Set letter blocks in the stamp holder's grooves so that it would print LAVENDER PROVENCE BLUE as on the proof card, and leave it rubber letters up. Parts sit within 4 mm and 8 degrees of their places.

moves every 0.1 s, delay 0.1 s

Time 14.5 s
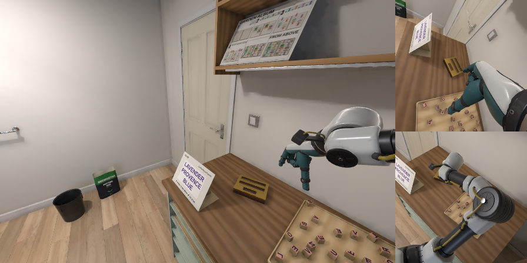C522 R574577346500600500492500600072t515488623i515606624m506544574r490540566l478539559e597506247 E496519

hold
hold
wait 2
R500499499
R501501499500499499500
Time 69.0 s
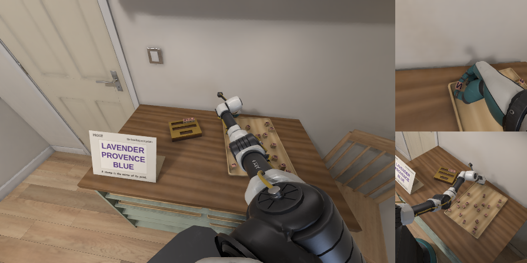C545 R547649438475594523567500574010t515528624i515563626m506544573r490540565l479539559e540599326 E460542

Rt502518494i503483494m500500497r500500497l501501497
Rt501518495m500500497r500500497
Rm500500497r500500497l500500498
Rm500500497r500500497l500500498
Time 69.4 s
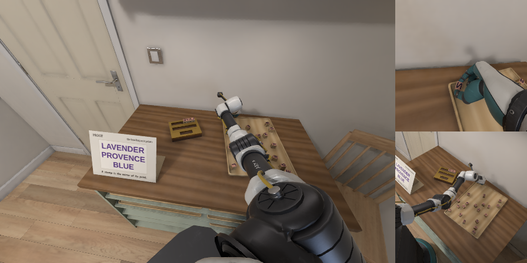C545 R547649438475594523567500574009t515529624i516562625m507544569r490540561l479540555e540599326 E460542

R500497497
Rt502518495m500500497r500501498l500501498
hold
hold
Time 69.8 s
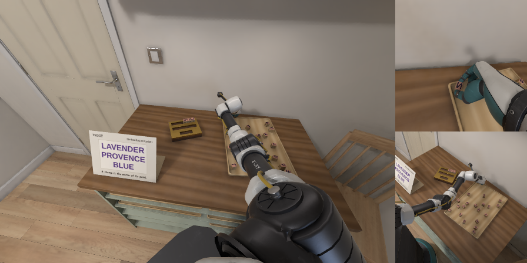C545 R547648438475594523567500574009t515529624i516563625m507544565r491540558l479540553e540599326 E460542

R500489497m500501498r499501499l500501499
R500479497
R498468497500499500500
R494465496500498500500r500501499
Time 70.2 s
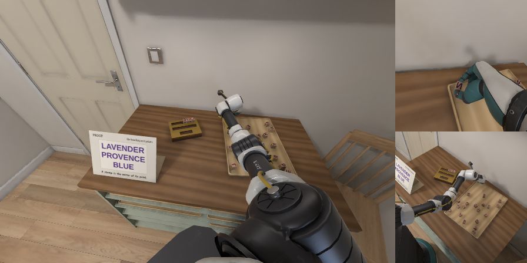C545 R547644437475594523567500574009t515529624i516563625m507545563r490541557l478542552e542599326 E460542

R484467494501494499500
R473473492502490498500
R460482488503485498500
R450488486504481498500
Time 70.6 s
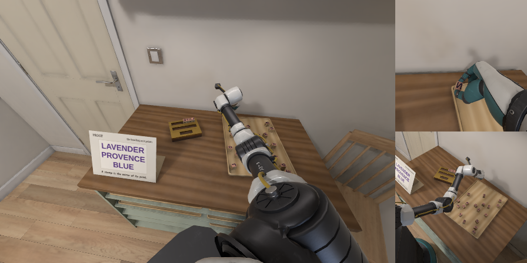C545 R540633436474594522560497580009t515529624i516563625m507545563r490542556l478542551e545600325 E460542

R444493484504478498500
R442494484504478498500
R440495484505477498500
R440496483505477498500
